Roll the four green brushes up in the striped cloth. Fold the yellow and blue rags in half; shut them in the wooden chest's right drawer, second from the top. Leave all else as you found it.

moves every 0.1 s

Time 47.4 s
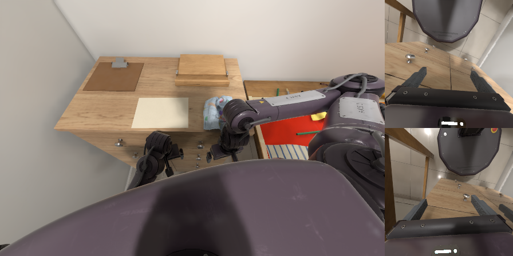C560 R528647295499600500404499472110e598565311 L469657294500600500404500472110e432626215 E484560

R500499499 L500500499
E490497
E466491
R499500499 L499499499 E433482
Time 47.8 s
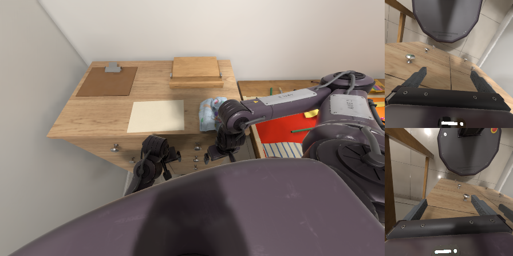C559 R524647297499600499407499464110e592566319 L464657291500600500407500464110e434626209 E479559

E403474
E383468
E378467
R500499499 E390470
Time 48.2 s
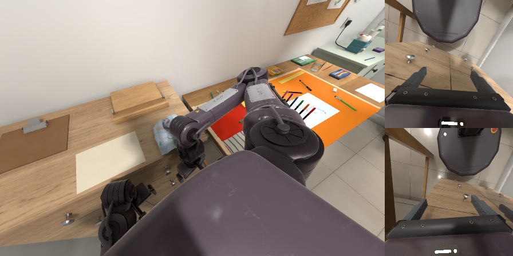C551 R491649301500600499435499424110e540568352 L442659267500600500435500424110e454628181 E451552

E417478
E452487
hold
hold
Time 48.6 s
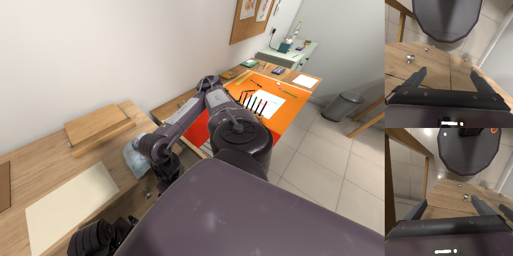C548 R477650297500600499453499412110e513569359 L436660254500600500453500412110e467629172 E438548

hold
hold
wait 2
B498500499
B490502494
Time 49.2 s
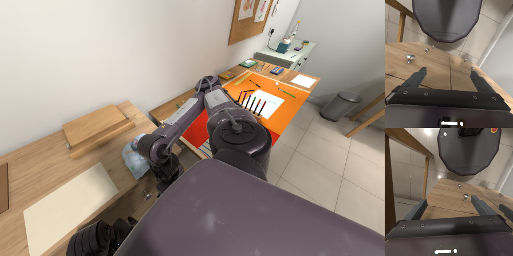C548 R476650297500600499453499412110e513569359 L436660253500600500453500412110e467629172 E438548

B476504487
B461507479
B451509474
B446510471
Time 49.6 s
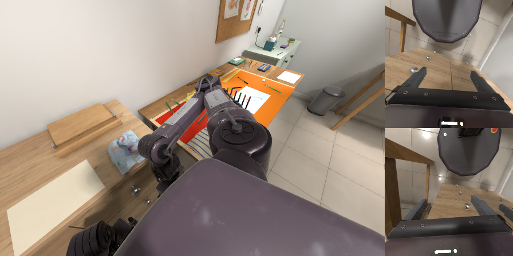C548 R477650297500600499453499412110e513569358 L437660253500600500453500412110e468629171 E438548

B446510471
B451509474
B461507479
B474505485
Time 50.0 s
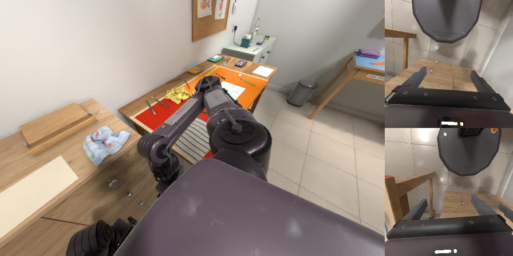C548 R476650298500600499454499411110e511569359 L435660254500600500453500412110e466629173 E438548

B488502493
hold
B501500500
B499500499
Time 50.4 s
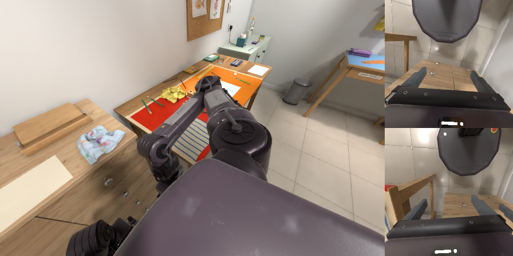C548 R476650297500600499453499412110e513569358 L436660254500600500453500412110e467629172 E438548

B497500498
B495501498
B494501497
B494501497
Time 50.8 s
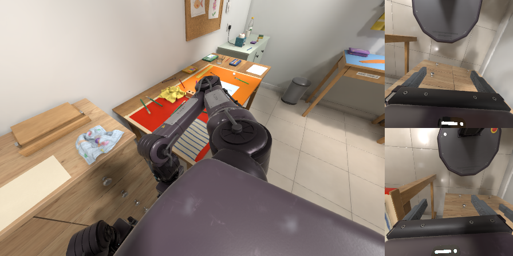C548 R476650297500600499453499412110e513569359 L436660254500600500453500412110e467629172 E438548

B494501497
B493501497
B492501496
B492501495
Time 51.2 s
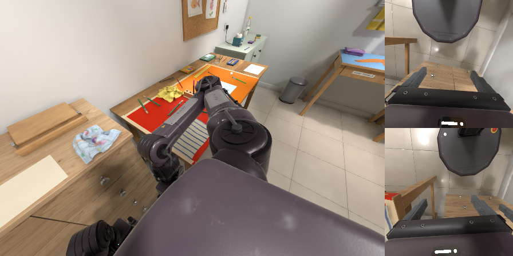C548 R476650297500600499453499412110e513569359 L436660254500600500453500412110e467629172 E438548

B492502495
B491502495
B490501495
B490501495
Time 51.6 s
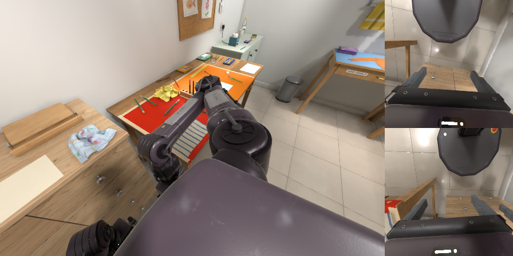C548 R476650297500600499453499412110e513569359 L436660254500600500453500412110e467629172 E438548

B490502495
B490502494
B490502494
B490502494
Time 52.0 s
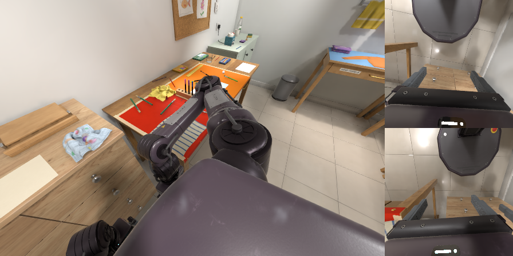C548 R476650297500600499453499412110e513569359 L436660254500600500453500412110e467629172 E438548

B490501495
B490501495
B490502495
B490502495
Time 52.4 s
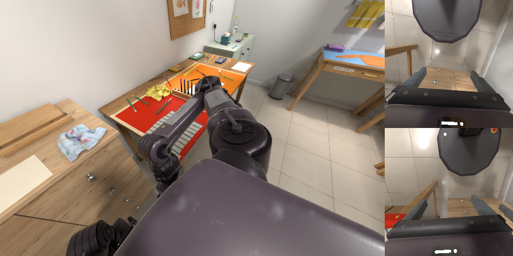C548 R476650297500600499453499412110e513569358 L436660253500600500453500412110e467629172 E438548

B491501495
B491501495
B492501495
B492501496
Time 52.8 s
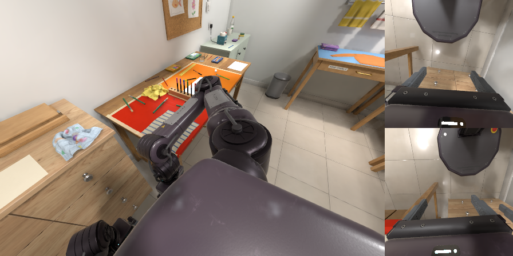C548 R476650297500600499453499412110e513569359 L436660254500600500453500412110e467629172 E438548

B493501496
B494501497
B495501497
B495501497
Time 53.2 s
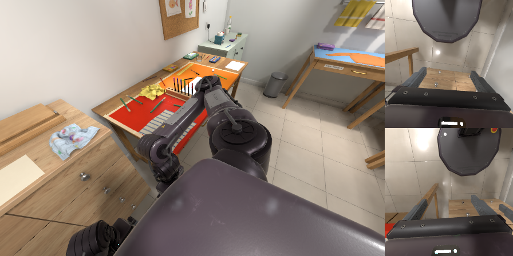C548 R476650297500600499453499412110e513569359 L436660254500600500453500412110e467629172 E438548

B496501498
B497501499
B498500499
hold
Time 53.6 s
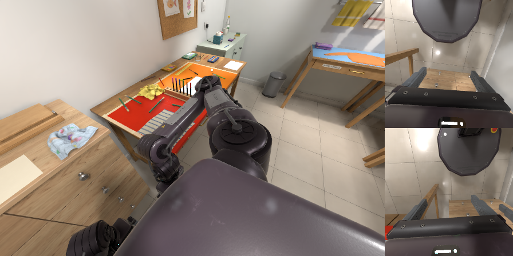C548 R476650297500600499453499412110e513569359 L436660254500600500453500412110e467629172 E438548

hold
hold
hold
hold
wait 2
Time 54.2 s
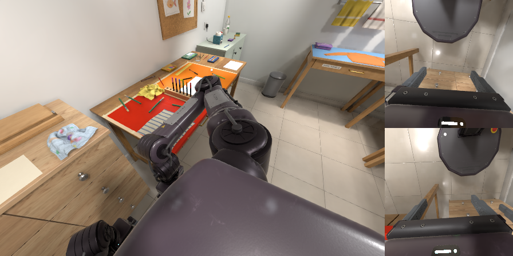C548 R476650297500600499453499412110e513569359 L436660254500600500453500412110e467629172 E438548

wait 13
E487498
E462495
E434492
E417490
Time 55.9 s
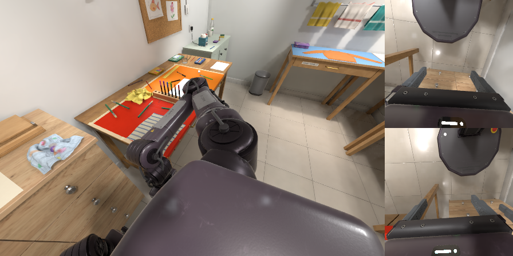C547 R468650294500600499466499406110e496569359 L434660245500600500466500406110e476629169 E430547

E421490
E446493
hold
hold
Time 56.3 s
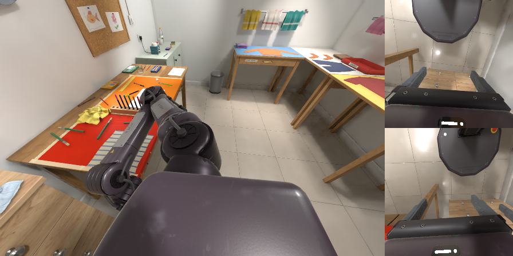C545 R453651284500600499492499400110e462570354 L433661227500600500492500400110e494630165 E415545

hold
hold
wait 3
R501497499 L501497499
R501491499e500492500 L501492499e500492501
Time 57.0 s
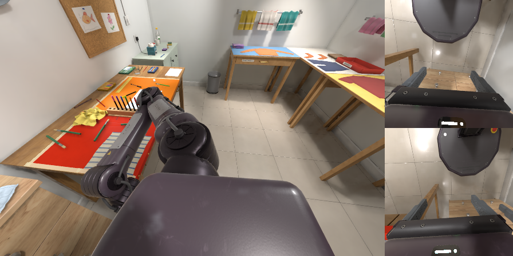C545 R452651283500600499493499400110e460570354 L433661227500600500493500400110e495630165 E414545

R501485499e500485500 L500485499e500484501
R501481499e500480500 L501480499e500480501
R501477499e499479500 L501477500e499480501
R500473499e499477500 L501474500e498480502
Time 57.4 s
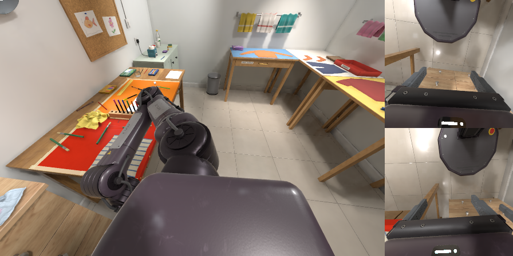C545 R452650283500600499493499400110e460569354 L433660227500600500493500400110e494630165 E414545

R500476499e500478500 L500476499e499480501
R501479499e500480500 L500479499e499480501
R501480499e500480500 L501480499e500480501
R501480499e500480500 L501480499e500480501
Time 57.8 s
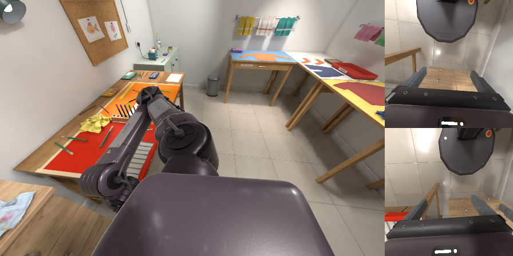C545 R452649283500600499494499400110e460569354 L433659227500600500493500400110e494630165 E414545

R501479499e500480500 L501479499e499480501
R501479499e500480500 L501479499e499480501
R501480499e500480500 L501480500e499480501
R501480499e500480500 L501481500e500480501
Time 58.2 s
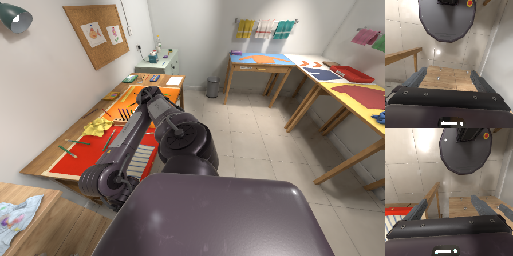C545 R452649283500600499494499400110e460569354 L433659227500600500493500400110e494630165 E414545

R501480499e500480500 L500480499e500480501
R501480499e500480500 L500480499e500480501
R501480499e500480500 L501480499e500480501
R501480499e500480500 L501480499e500480501
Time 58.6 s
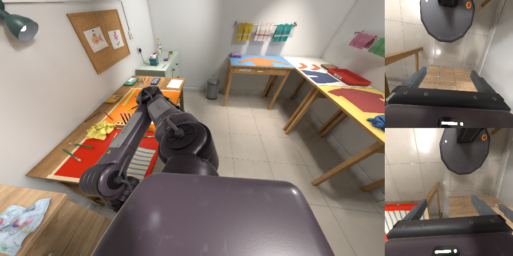C545 R452649283500600499493499400110e460569354 L433659227500600500493500400110e494630165 E414545

R501482499e500481500 L501482499e500480500
R501487499e500484500 L501487499e501481500
R501493499 L501494499e501489500
hold
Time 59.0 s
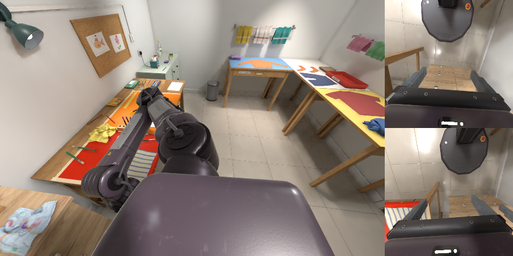C545 R452651283500600499494499400110e460570354 L433661227500600500493500400110e495630165 E414545

hold
hold
hold
R500499500 L500498498
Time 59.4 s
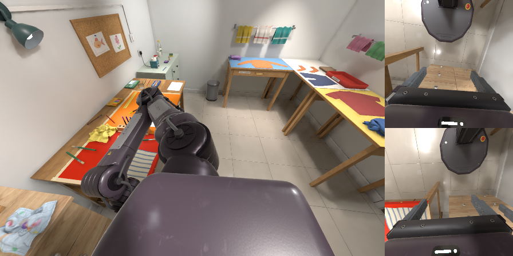C545 R452651283500600499494499400110e461570354 L433661227500600500493500400110e495630165 E414545

R496497501500500502500 L497496495500500502500
R490495502500500504500e501492501 L492494491500500504500
R484493504501500505500e499487502 L486491486501500505500
R478491506501500507500e501484502 L482488482501500507500
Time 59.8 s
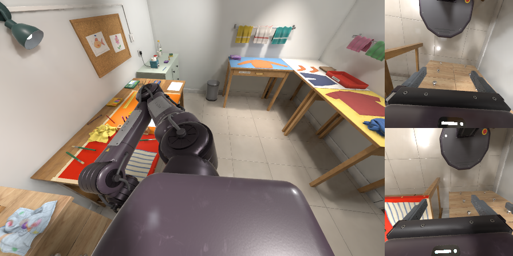C545 R446649285494600500494499400110e461567355 L428658222494600501493500400110e495630163 E414545

R472489508501500509500e504482505 L477485478501500509500
R468487510501500511500e507481506 L473482474501500511500
R466486511501500511500e509484507 L472480473501500511500
R465486510501500511500 L472480472500500511500
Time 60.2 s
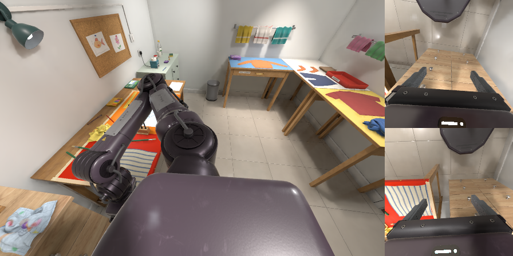C545 R431643290478598501494500400110e464559357 L416650211478598502493501400110e495629159 E414545

R465486510501500512500 L471481472500500512500
R466486510501500512500 L471481473501500512500
R466485511501500511500 L471480473501500512500
R466485511501500511500 L471480472501500511500
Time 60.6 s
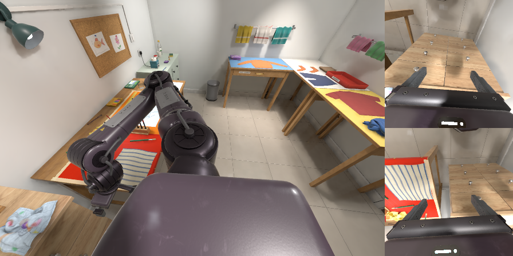C545 R416637295462592502494500400110e469557359 L403642199461592503493500400110e497628159 E414545

R466485510501500512500 L471480472500500511500
R465485510501501512500 L472480473500500512500
R465485511501501512500 L472479473501500512500
R467485510501500511500 L472480473501500511500
